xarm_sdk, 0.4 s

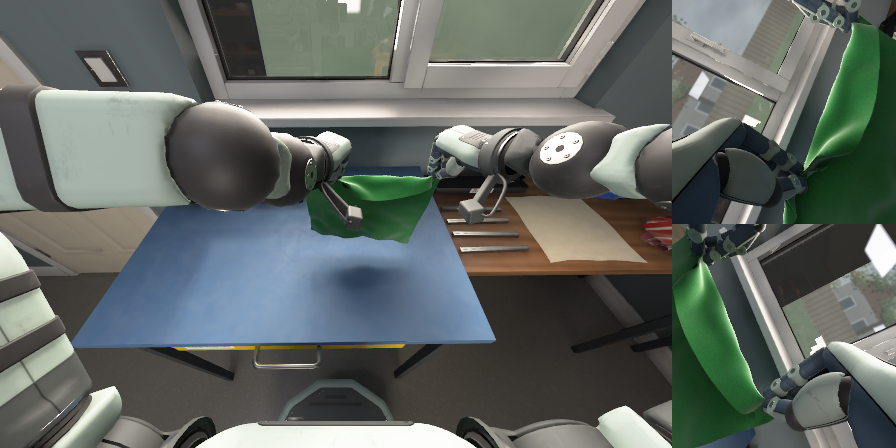R 470 -178 1088, 46 0 -89, 80 43 42, 0, tips 12 31 104, 19 39 104, 4 38 105, -11 38 102. L 469 0 1079, 46 0 -89, -80 44 -42, 0, tips 11 -29 105, 18 -42 105, 3 -43 106, -10 -38 102. Base. Head 0 49. Camera 132 -1 1328, 66 0 -75, 0 -100 0
right.set_servo_cartesian([470.3, -177.6, 1088.2, 154.8, 11.3, 113.0])
right.set_gripper_position(0)
right.move_thumb(12.3, 31.5, 104.5)
right.move_index(18.5, 38.7, 104.4)
right.move_middle(3.7, 37.6, 105.4)
right.move_ring(-10.8, 37.9, 102.1)
left.set_servo_cartesian([469.4, 0.2, 1078.9, -154.7, 11.7, -113.3])
left.set_gripper_position(2)
left.move_thumb(11.4, -29.4, 105.1)
left.move_index(18.0, -41.7, 105.4)
left.move_middle(2.6, -42.7, 106.1)
left.move_ring(-10.5, -37.9, 102.4)
base.move(0.0, 0.0, 0.0)
head.move(0.0, 48.7)

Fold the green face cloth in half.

right.set_servo_cartesian([431.4, -179.2, 1088.8, 155.0, 11.7, 113.1])
right.move_thumb(14.8, 52.0, 95.9)
right.move_index(15.7, 27.3, 99.4)
right.move_middle(4.2, 31.9, 102.3)
left.set_servo_cartesian([431.3, -0.2, 1066.2, -154.9, 11.7, -113.0])
left.set_gripper_position(0)
left.move_thumb(15.0, -53.3, 95.3)
left.move_index(15.9, -28.0, 98.9)
left.move_middle(4.1, -34.8, 101.7)
left.move_ring(-10.5, -37.8, 102.3)
